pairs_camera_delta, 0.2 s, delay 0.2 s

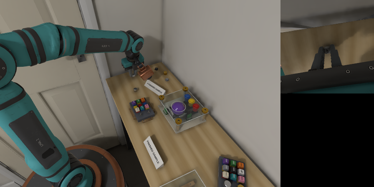R -41 -112 982, -2 57 82, 89 -36 27, 16. Camera 632, -7 -71 -70

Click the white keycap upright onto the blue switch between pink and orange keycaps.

position x=+11 y=+8 z=-43 rotation rx=-1.7 ry=-16.4 rz=-16.2 grip=-16
